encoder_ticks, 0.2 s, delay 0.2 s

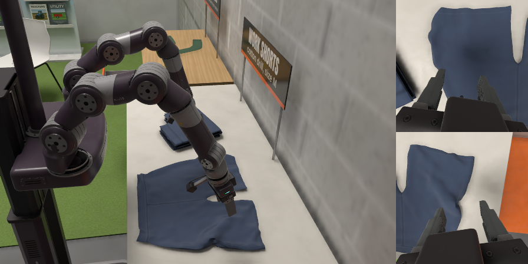R joints 13 38 25 87 27 18 -53, 532 -263 1022, 27 8 -96, 27 -96 0, 61. L joints 5 52 12 100 -91 -6 74, 518 203 963, 29 -8 -95, -23 -97 2, 59. Torso joints 865. Base. Camera 289 -1103 1857, 14 83 -54, 99 -16 2
2191,2480,2332,3037,2353,2247,1443,61,2102,2636,2182,3184,1014,1978,2890,59,865,0,0,2048

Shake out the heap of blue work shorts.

2191,2480,2332,3038,2352,2248,1443,61,2199,2891,1982,3036,707,1893,3050,59,865,0,0,2048
